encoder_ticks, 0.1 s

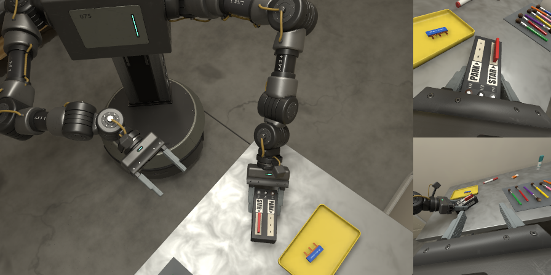R joints 82 4 -69 87 -34 -39 -88, 662 174 146, 68 68 -28, 71 -70 0, 76. L joints -55 135 24 92 -7 -7 -53, 720 418 19, 77 -14 -62, -18 -98 0, 65. Torso joints 554. Camera 1009 271 1026, -46 0 -89, 7 100 -3
2985,2089,1262,3035,1665,1606,1044,76,1425,3590,2322,3094,1968,1963,1449,65,554

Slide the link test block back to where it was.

2985,2089,1262,3037,1665,1605,1044,76,1429,3588,2320,3093,1963,1959,1455,55,554
